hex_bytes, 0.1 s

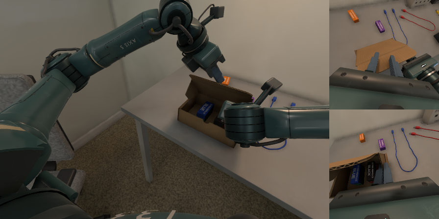R 244 299 324, 50 53 68, 81 -1 -59, 2. L 146 204 383, 61 77 21, 34 -1 -94, 30. Base. Camera 414, 0 65 76, 100 0 0

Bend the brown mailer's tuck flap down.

800800800800800800FFC7AE84282F800800800B9A800800800
